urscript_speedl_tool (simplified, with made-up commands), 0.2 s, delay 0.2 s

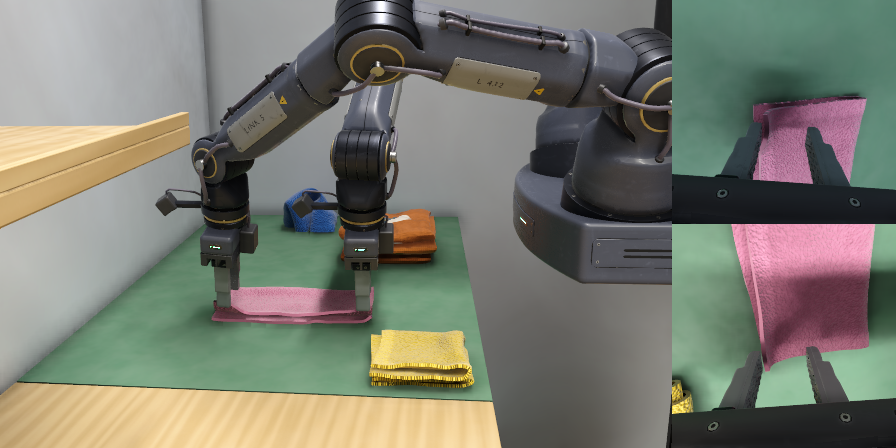R 35 371 1013, 1 98 21, 8 -21 97, 41. L -174 370 1036, -6 98 21, 14 -21 97, 40. Base. Camera 1192, 0 25 97, 100 2 0

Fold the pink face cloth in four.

right: speedl(in_tool([-0.003, -0.002, -0.047, 0.16, 0.02, 0.01]), a=5)
right: rq_move(161)
left: speedl(in_tool([0.003, -0.003, -0.047, 0.15, -0.04, 0.13]), a=5)
left: rq_move(161)
set_base([0.000, 0.000, 0.00])
